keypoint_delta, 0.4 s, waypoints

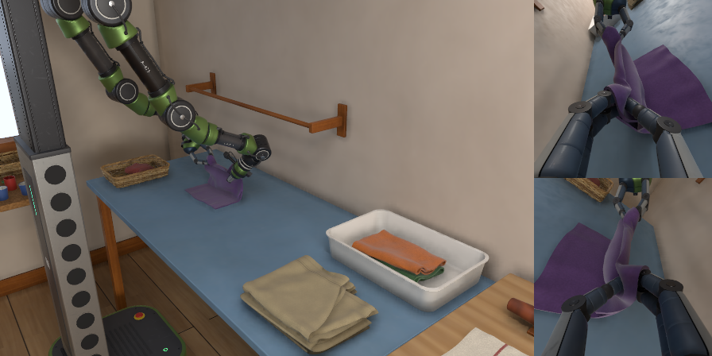R -154 695 1762, -33 49 81, 56 -59 58, 0, tips 0 -6 141, 12 7 144, -12 6 144. L -270 696 1918, 67 48 -56, -72 59 -36, 0, tips 0 8 146, 12 -7 147, -12 -6 147. Base. Camera 811, -1 38 93, 100 3 0

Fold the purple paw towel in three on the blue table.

R476516479493507490483502492t500518489i500486493m500483492 L473515480491508497489503487t500468480i500525486m500524486 B500500500
